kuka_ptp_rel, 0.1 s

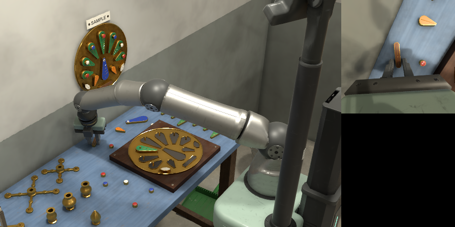R joints -26 69 -31 58 18 53 64, 736 91 19, 13 -22 -97, -86 -51 0, 24. Torso joints 486. Camera -382 1093 1124, 50 -67 -55, -80 -60 0

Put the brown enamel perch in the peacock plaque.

GRIP(0.0)
